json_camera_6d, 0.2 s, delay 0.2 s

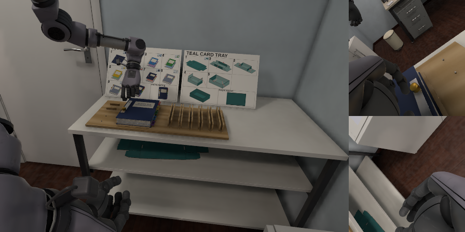R -103 138 378, 14 -26 96, 29 94 21, 16, tips 15 31 124, 22 62 125, 5 62 125, -12 63 122, -31 63 109. L -214 -78 958, -5 87 48, 5 -48 87, 14, tips 15 -26 108, 23 -67 109, 5 -43 74, -11 -40 66, -27 -38 60. Base. Camera 491, 5 -88 -48
{"right": {"position": [-0.103, 0.138, 0.378], "rotation": [0.948, -0.244, -0.202, 0.285, 0.935, 0.210], "gripper": 0.016, "thumb": [0.015, 0.031, 0.124], "index": [0.022, 0.062, 0.125], "middle": [0.005, 0.062, 0.125], "ring": [-0.012, 0.063, 0.122], "little": [-0.031, 0.063, 0.109]}, "left": {"position": [-0.214, -0.078, 0.958], "rotation": [-0.997, -0.068, 0.024, 0.054, -0.482, 0.874], "gripper": 0.014, "thumb": [0.015, -0.026, 0.108], "index": [0.023, -0.067, 0.109], "middle": [0.005, -0.043, 0.074], "ring": [-0.011, -0.040, 0.066], "little": [-0.027, -0.038, 0.060]}, "base": [0.000, 0.000, 0.000]}

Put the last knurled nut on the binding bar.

{"right": {"position": [-0.103, 0.138, 0.378], "rotation": [0.948, -0.244, -0.203, 0.285, 0.935, 0.209], "gripper": 0.016, "thumb": [0.016, 0.031, 0.124], "index": [0.022, 0.063, 0.125], "middle": [0.005, 0.062, 0.126], "ring": [-0.012, 0.063, 0.122], "little": [-0.031, 0.063, 0.109]}, "left": {"position": [-0.195, -0.112, 1.016], "rotation": [-0.778, 0.310, -0.546, -0.628, -0.394, 0.671], "gripper": 0.014, "thumb": [0.015, -0.026, 0.108], "index": [0.023, -0.067, 0.109], "middle": [0.005, -0.043, 0.074], "ring": [-0.011, -0.040, 0.066], "little": [-0.027, -0.038, 0.060]}, "base": [0.000, 0.000, 0.000]}
